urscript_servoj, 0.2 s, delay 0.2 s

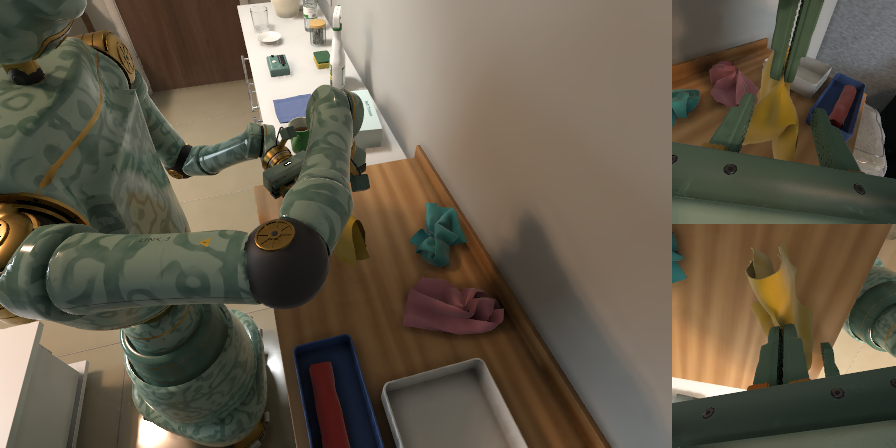R joints 103 20 -95 95 129 -105 167, 464 -53 219, 0 0 -100, -86 -51 0, 2. L joints 12 12 -25 124 67 -60 -13, 435 -18 193, 48 -85 -20, -87 -49 0, 56. Torso joints 357. Base. Camera 371 -551 767, 12 63 -77, 98 -20 -1
servoj([1.7988, 0.3515, -1.6634, 1.6577, 2.2586, -1.8287, 2.9142]) # right
rq_move(250) # right
servoj([0.2101, 0.2142, -0.4444, 2.1574, 1.1643, -1.0466, -0.2199]) # left
rq_move(125) # left
set_torso([0.357])
set_base([0.000, 0.000, 0.0000])

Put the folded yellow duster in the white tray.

rq_move(251) # right
servoj([0.2126, 0.2143, -0.4443, 2.1556, 1.1644, -1.0471, -0.2181]) # left
rq_move(152) # left
